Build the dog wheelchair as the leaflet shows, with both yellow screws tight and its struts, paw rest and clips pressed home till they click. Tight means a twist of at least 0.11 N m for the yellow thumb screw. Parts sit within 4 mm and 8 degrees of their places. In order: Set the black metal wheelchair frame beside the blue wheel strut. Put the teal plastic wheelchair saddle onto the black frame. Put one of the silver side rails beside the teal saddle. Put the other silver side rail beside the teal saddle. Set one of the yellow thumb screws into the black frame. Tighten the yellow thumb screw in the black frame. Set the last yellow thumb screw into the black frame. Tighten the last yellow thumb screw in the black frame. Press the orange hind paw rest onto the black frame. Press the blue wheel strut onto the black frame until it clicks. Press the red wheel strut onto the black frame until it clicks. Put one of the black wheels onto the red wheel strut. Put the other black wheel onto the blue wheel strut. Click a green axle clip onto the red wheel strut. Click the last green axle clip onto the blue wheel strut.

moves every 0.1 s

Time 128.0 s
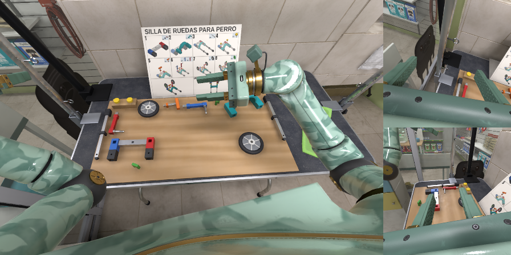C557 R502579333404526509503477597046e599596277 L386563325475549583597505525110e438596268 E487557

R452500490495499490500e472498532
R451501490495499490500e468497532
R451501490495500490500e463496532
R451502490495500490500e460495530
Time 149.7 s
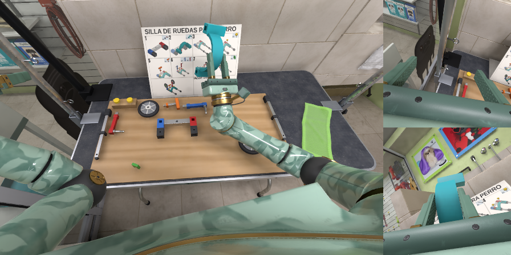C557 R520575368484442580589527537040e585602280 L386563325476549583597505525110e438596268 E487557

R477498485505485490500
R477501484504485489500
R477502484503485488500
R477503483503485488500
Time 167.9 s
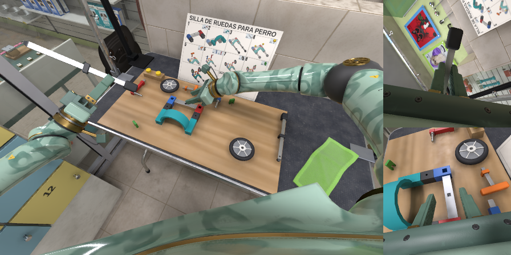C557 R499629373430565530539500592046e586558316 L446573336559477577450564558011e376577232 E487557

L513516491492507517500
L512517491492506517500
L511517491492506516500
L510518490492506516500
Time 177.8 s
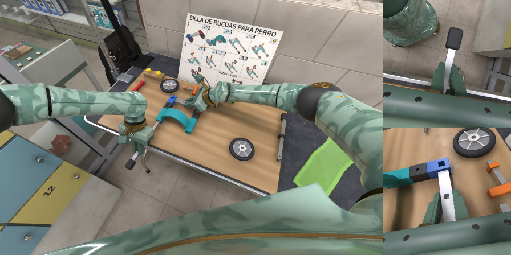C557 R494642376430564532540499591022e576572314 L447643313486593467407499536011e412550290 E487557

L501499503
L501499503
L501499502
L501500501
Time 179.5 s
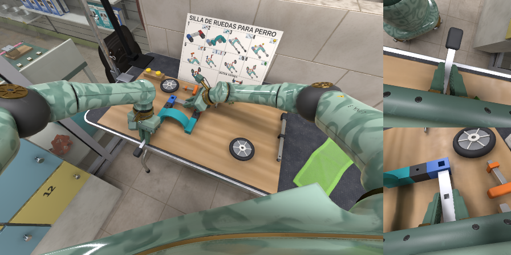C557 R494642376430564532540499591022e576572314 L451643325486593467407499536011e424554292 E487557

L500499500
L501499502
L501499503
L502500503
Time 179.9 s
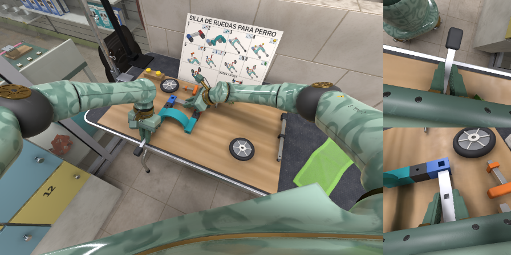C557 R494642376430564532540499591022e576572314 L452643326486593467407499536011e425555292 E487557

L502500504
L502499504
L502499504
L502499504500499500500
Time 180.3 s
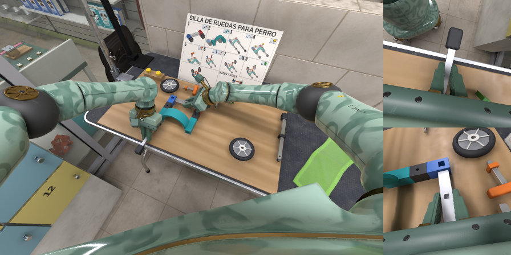C557 R494642376430564532541499591022e576572314 L453643328486593467407499536011e427556293 E487557

L501499505
L501500505
L502500505
L502499504
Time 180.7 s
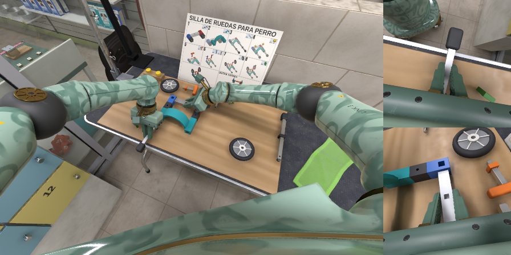C557 R494642376430564532541499591022e576572314 L453643330486593467407499536011e430557293 E487557

hold
hold
L500500500
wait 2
L501499502
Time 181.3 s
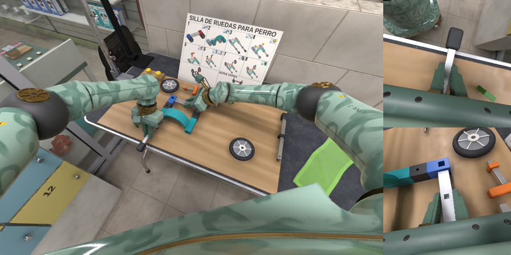C557 R494642376430564532541499591022e576572314 L454643331486593467407499536011e431557293 E487557

L501499504
L502499506
L503500508
L503500509
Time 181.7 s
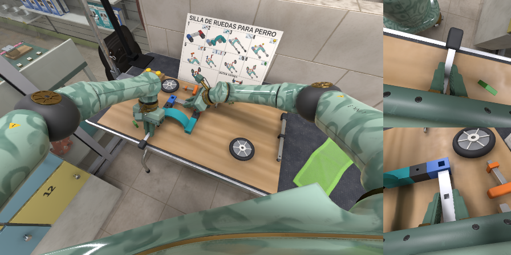C557 R494642376430564532541499591022e576572314 L455643334487593467407500536011e435559293 E487557

L503500508
L502500507500498501500
L502499505
L501499503
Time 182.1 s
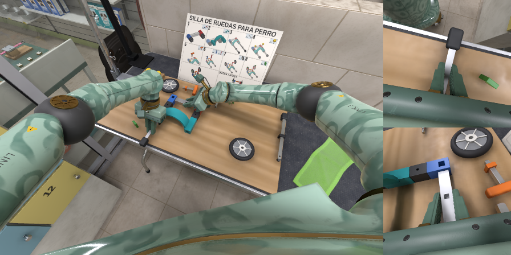C557 R495642377430564533542499591022e576571314 L455643336486593467407499536011e441561293 E487557

hold
hold
L501499501500499500517
hold
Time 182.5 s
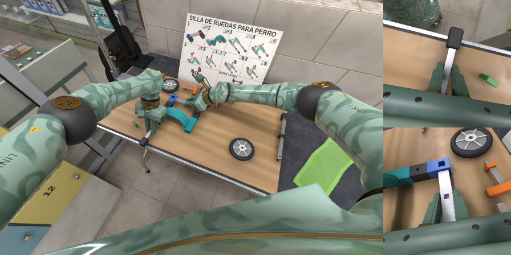C557 R494642376430564532541499591022e576571314 L456643337486593467407499536028e442561293 E487557

hold
L500500499
L500499499
L500495499
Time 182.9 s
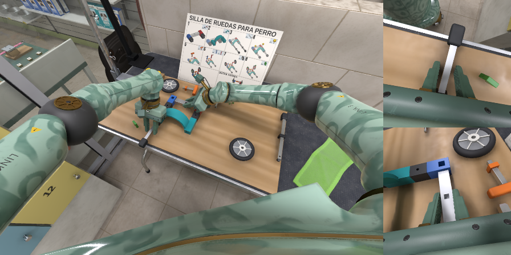C557 R494642376430564532540499591022e576572313 L456643337486593466407499536028e443562292 E487557

L500489499
L499482499
L497475498
L490473496
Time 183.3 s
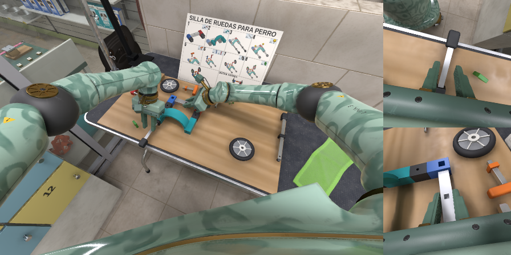C557 R494642376430564532540499591022e576572313 L455634336486593467406499535028e436556294 E487557

L482474495e471475502
L474478494e469476499
L470481493
L475486494
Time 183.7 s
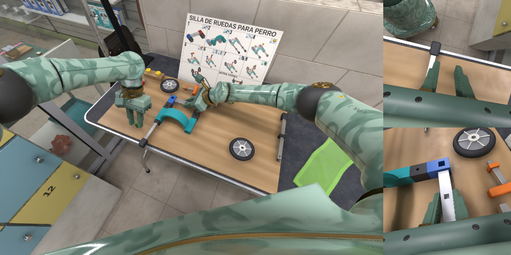C557 R494642376430564532540499592022e576572314 L444625334486593467406499535028e422546294 E487557

L484491496
L493496497
L498498499
hold
L500499499500501500500
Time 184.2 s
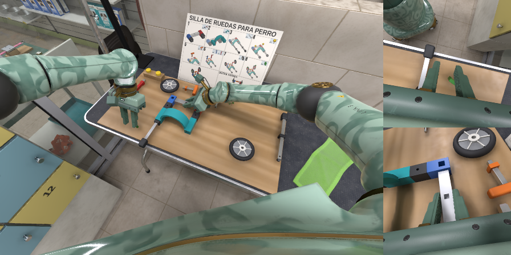C557 R494642376430564532540499592022e576572314 L441624333486593466406499535028e418544293 E487557

hold
hold
R500499500500500500516
hold
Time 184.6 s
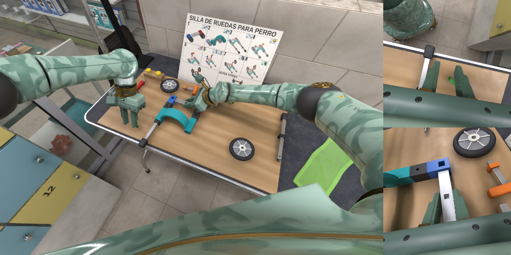C557 R494642376430564532540499592036e576572314 L441624333486593466407499536028e418544293 E487557

R500500499
hold
hold
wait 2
Re501509495
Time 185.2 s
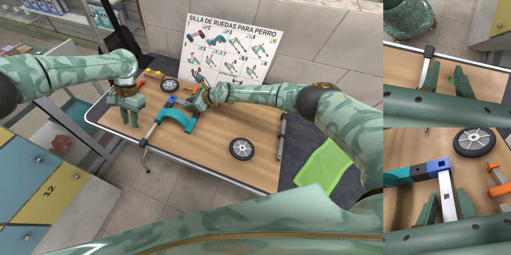C557 R494642376430564531540499592038e576572314 L441624333486593466407499536028e418544293 E487557

Re502515491
R501499500e501517490
Re500516489
Re499517489
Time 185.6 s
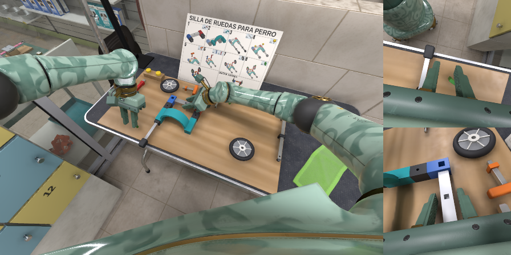C557 R494642376430564531540499592038e577578309 L441624333486593466407499536028e418544293 E487557

R499499500e497517489
Re496515489
R500499500
hold
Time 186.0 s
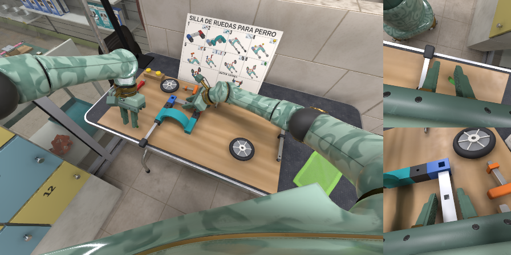C557 R494642376430564531540499592038e575584306 L441624333486593466407499536028e418544293 E487557

hold
R502495499
R505488497
R509479495
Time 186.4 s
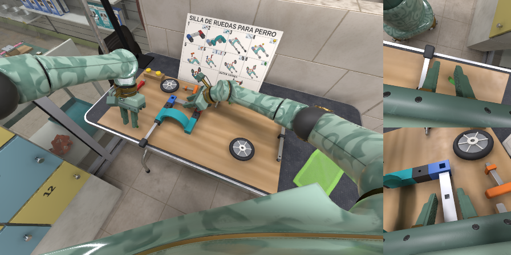C557 R495640376430564531540499592038e578583306 L441624333486593466407499536028e418544293 E487557

R512473494499500500500
R518474493497501499500
R523478492494503497500
R530486491490505496500
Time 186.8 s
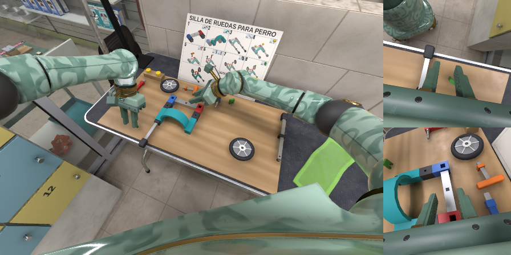C557 R503630373432567530542502591038e589577306 L441624333486593466407499536028e418544293 E487557

R535492491487507494500
R538498490485509493500
R538499490486510493500
R538500490486510493500
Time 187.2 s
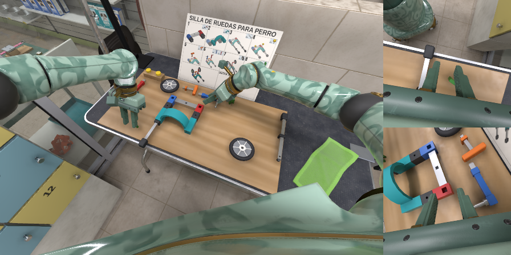C557 R520627368443579523556516581038e599570304 L441624333486593466407499536028e418544293 E487557

R537500490486511493500
R537500490486511493500
R537501489486511493500
R536501488487512493500
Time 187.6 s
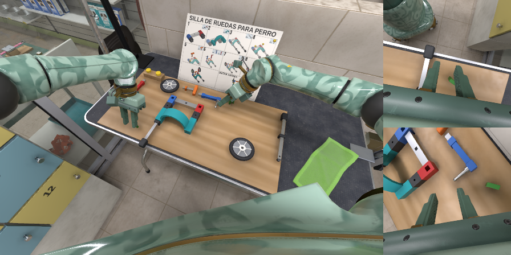C557 R537628364455588515571525565038e606565302 L441624333486593466407499536028e418544293 E487557

R535500488488513493500
R535500488488513494500
R534500488488513494500
R533500488488513493500
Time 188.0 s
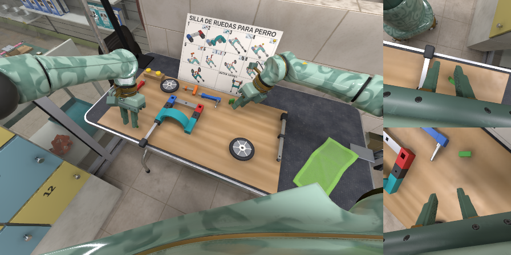C557 R550628359464593508583528548038e612561299 L441624333486593466407499536028e418544293 E487557

R533500488488513493500
R533500487489513494500
R533500487489513494500
R531500486489514494500
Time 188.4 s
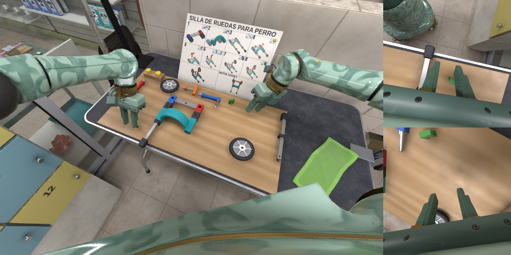C557 R564628354473596498593526525038e616557296 L441624333486593466407499536028e418544293 E487557

R531500486489514494500
R530500486489514494500
R529500486490514494500
R529500486490514493500
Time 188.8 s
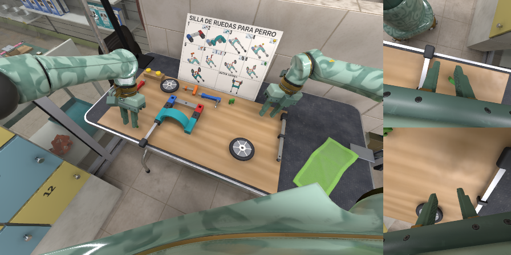C557 R577628348480597487598520500038e619554293 L441624333486593466407499536028e418544293 E487557

R529501485490514493500
R528501485490514494500
R527502485490515494500
R525503486490514494500
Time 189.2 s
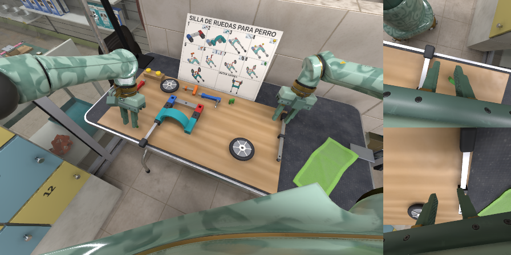C557 R591629341485596475596508473038e622553291 L441624333486593466407499536028e418544293 E487557

R523503487491513495500
R517502489494510496500
R511502492496506497500
R505501496
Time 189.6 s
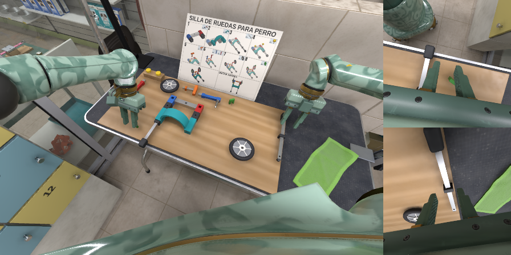C557 R597630337486594469592501461038e623552289 L441624333486593467407499536028e418544293 E487557

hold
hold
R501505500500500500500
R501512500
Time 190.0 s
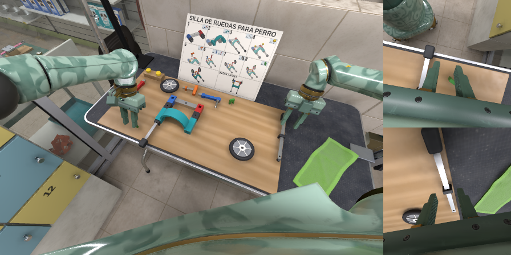C557 R598632337486594469592500461038e622553290 L441624333486593467407499536028e418544293 E487557

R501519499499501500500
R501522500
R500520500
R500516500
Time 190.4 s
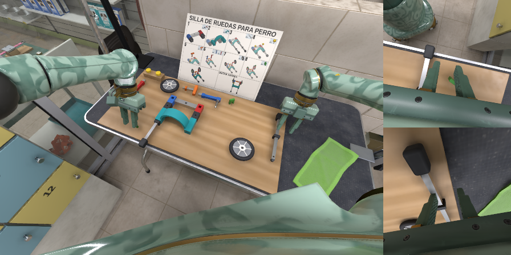C557 R598640337486594468592500460037e620557291 L441624333486593467407499536028e418544293 E487557

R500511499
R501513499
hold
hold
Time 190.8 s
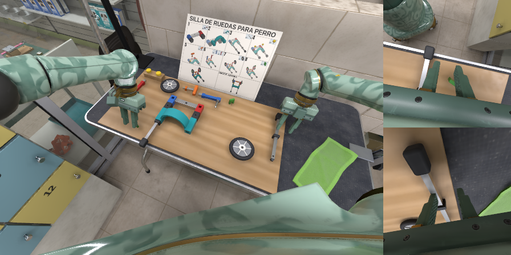C557 R598640338484594469592502460037e620558292 L441624333486593467407499536028e418544294 E487557

R501507499
R501499499 L501500502
R501488499
R500476500500500499500
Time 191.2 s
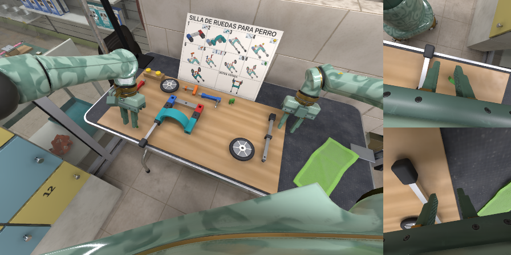C557 R598637337486594468592501460038e620556290 L441624333486593466407499536028e418544292 E487557

R500476499
R500484499500500499500
R501493500
hold
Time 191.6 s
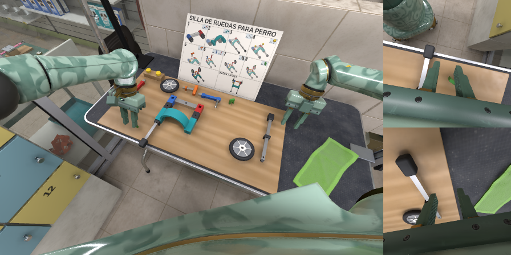C557 R598631337486594468592500460038e622553290 L441624333486593466407499536028e418544293 E487557

R500499499
hold
R498500499
R491501499
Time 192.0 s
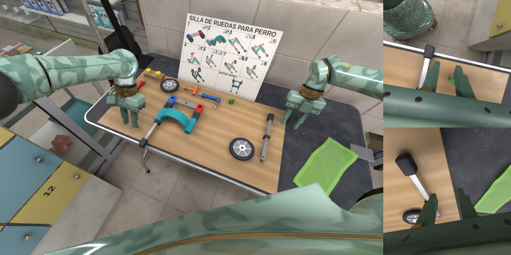C557 R597631337486594468592500460038e622553290 L441624333486593466407499536028e418544293 E487557

R481502499
R471503498
R465505497
R471512497
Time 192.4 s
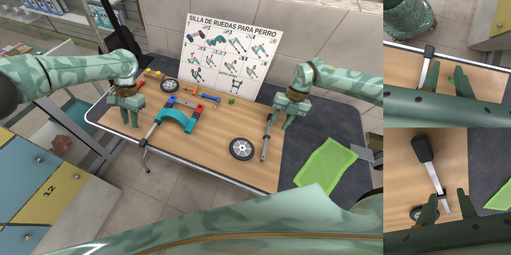C557 R585633336486594468592500460038e620555292 L441624333486593466407499536028e418544293 E487557

R481518498
R491521499
R498520500
R500514499
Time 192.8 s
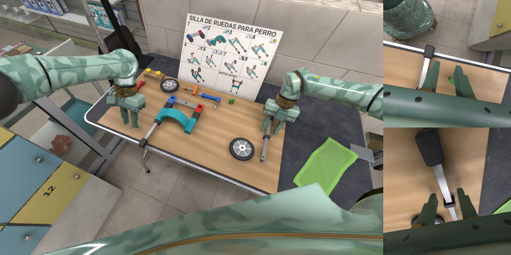C557 R582642336486594468592500460038e616560294 L441624333486593466407499536028e418544293 E487557

R500508499
R500504500
hold
hold
hold
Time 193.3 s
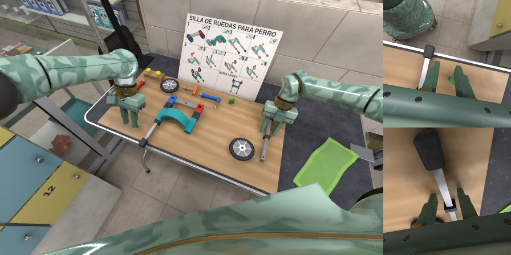C557 R582644336486594468592500460038e616561294 L441624333486593466407499536028e418544293 E487557

R500499499500500500462
hold
hold
hold
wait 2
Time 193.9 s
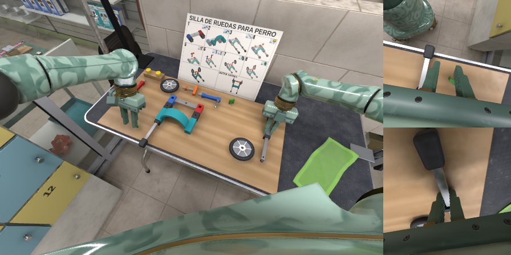C557 R582644336486594468592500460011e616561294 L441624333486593466407499536028e418544293 E487557

R500496500 L500496499
R500492500 L500492500
R500487500 L500487500
R500484499 L499484499
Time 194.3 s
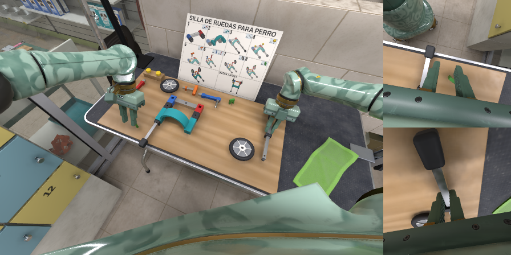C557 R582640336486594468592500460011e617560294 L441620333486593467407499536028e417542293 E487557

R500485499 L499486499
R500490500 L500490499
R500495500 L500495500
L500498500
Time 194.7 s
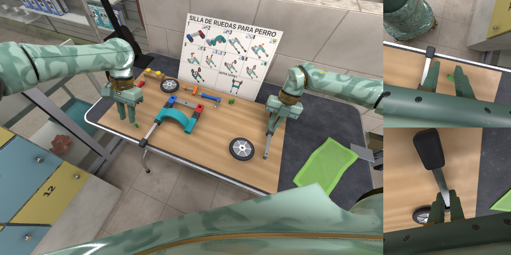C557 R582636336486594468592500460011e618558293 L441617333486593466407499536028e416539292 E487557

hold
hold
L500499500
B499502495
B498505487
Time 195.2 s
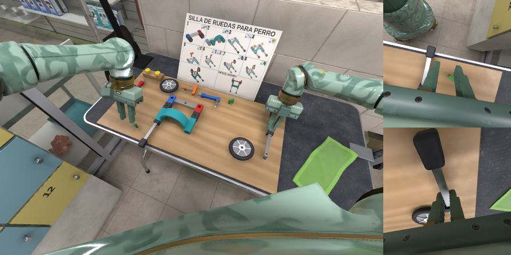C557 R582636336486594468592500460011e618558294 L441616333486593466407499536028e416539292 E487557

B498509477
B497513468
B495516459
B494519451
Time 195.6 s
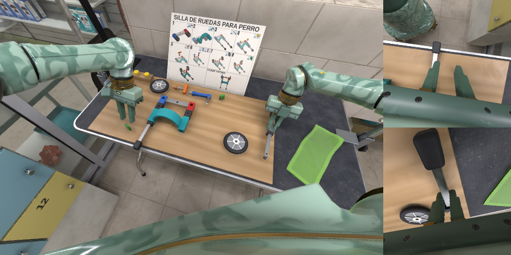C557 R582636336486594468592500460011e617558296 L441616333486593466407499536028e416539291 E487557

B494522444
B494525437
B494527431
B493529427
